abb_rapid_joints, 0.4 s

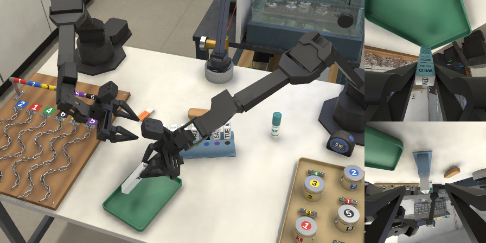R joints 27 34 79 59 77 -107, 425 -91 847, -37 75 -55, -90 -43 2, 66. L joints 40 39 67 30 26 -40, 552 -1 844, 45 -65 -61, 84 54 4, 24. Camera 1129 429 1739, -62 -32 -72, -41 91 -6
T_ROB_R: MoveAbsJ [27.2,33.9,78.6,59.1,76.9,-107.3], vmax, fine, tool0;
T_ROB_R: g_MoveTo 66.0;
T_ROB_L: MoveAbsJ [40.0,39.4,66.6,29.7,25.7,-39.9], vmax, fine, tool0;
T_ROB_L: g_MoveTo 23.8;

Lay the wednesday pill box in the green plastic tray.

T_ROB_R: MoveAbsJ [27.1,33.8,78.4,58.9,77.3,-107.2], vmax, fine, tool0;
T_ROB_L: MoveAbsJ [39.7,40.8,69.2,40.3,19.7,-48.9], vmax, fine, tool0;
T_ROB_L: g_MoveTo 13.8;
